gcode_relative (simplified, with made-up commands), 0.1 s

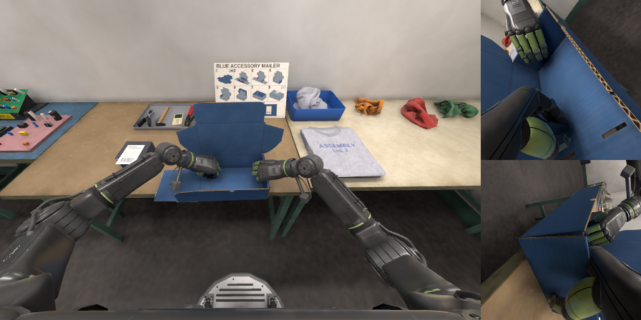R 516 -95 30, 61 9 -79, -16 99 -1, 11, tips 18 33 123, 21 58 124, 4 61 124, -12 61 121, -28 82 110. L 516 126 17, 27 2 -96, -11 99 -1, 6, tips 14 -36 123, 20 -56 123, 4 -58 125, -13 -56 121, -28 -58 109. Base. Head 0 48. Camera 97 1 584, 67 0 -74, 0 -100 0

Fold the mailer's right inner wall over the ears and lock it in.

T1 G91 G1 X-0.5 Y-0.2 Z3.7 A0.0 B0.5 C-0.4 S13.3
T1 M100 (thumb) 0.0 -1.6 -0.6
T1 M100 (index) 0.0 1.0 0.0
T1 M100 (middle) 0.0 1.5 0.0
T1 M100 (ring) 0.0 1.0 0.0
T1 M100 (little) -0.2 -2.6 0.3
T2 G91 G1 X0.0 Y0.0 Z0.0 A0.0 B0.0 C0.0 S11.2
